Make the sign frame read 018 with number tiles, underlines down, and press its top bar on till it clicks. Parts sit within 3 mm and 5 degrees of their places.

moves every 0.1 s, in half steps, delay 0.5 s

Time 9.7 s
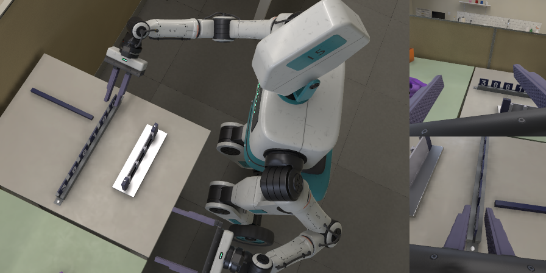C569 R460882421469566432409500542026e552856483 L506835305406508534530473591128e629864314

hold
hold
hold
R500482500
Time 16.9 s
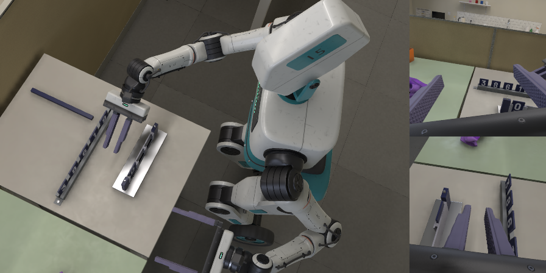C569 R461868377468564430409500542025e542852462 L506835305406508534530473591128e629864314

R493530507
R499516502
R500506500
hold
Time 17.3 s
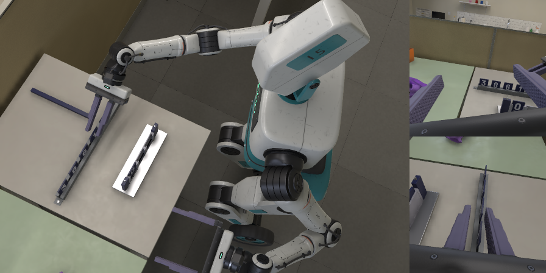C569 R448870389468561428409500541025e538846463 L506835305406508534530473591128e629864314

hold
R500514500
R500528500499500502500
R500532500
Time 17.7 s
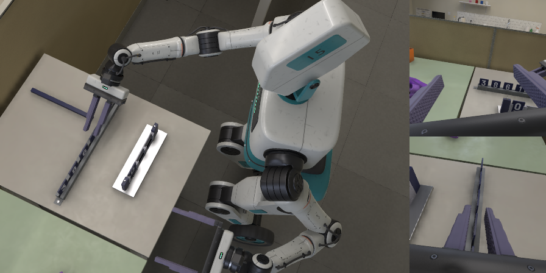C569 R446875391467560428409500542025e539847463 L506835305406508534530473591128e629864314

R500528500
R500518500
hold
hold
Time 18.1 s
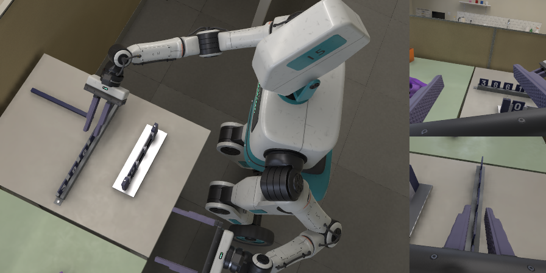C569 R446877391467561428409500542025e539847463 L506835305406508534530473591128e629864314

R500500500500500500474
R500500500
hold
hold
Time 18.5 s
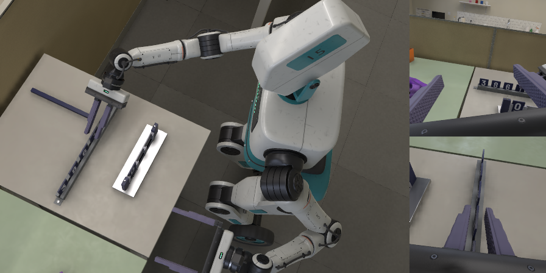C569 R446882391466560427409500542025e540849462 L506835305406508534530473591128e629864314

hold
hold
hold
hold
